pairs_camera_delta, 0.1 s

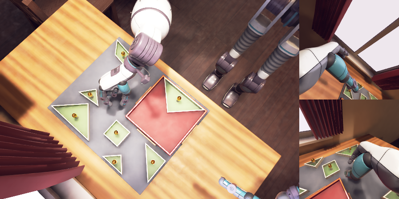R -126 11 890, 0 68 73, -100 1 0, 14, tips 21 34 153, 23 82 154, 9 54 92. L 186 287 612, -88 -13 46, 14 -99 -1, 119, tips 21 14 152, 30 -130 154, 6 -130 154. Camera 977, 1 -25 -97

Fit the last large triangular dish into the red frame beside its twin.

R: position x=-49 y=+8 z=-1 rotation rx=-0.6 ry=+1.7 rz=+8.8 grip=+1 thumb thumb_x=+0 thumb_y=+0 thumb_z=+0 index index_x=-1 index_y=+0 index_z=+0 middle middle_x=+0 middle_y=+0 middle_z=+0 | L: position x=+0 y=+0 z=+1 rotation rx=+0.1 ry=+0.0 rz=+0.0 index index_x=+0 index_y=+0 index_z=+0 middle middle_x=+0 middle_y=+0 middle_z=+0
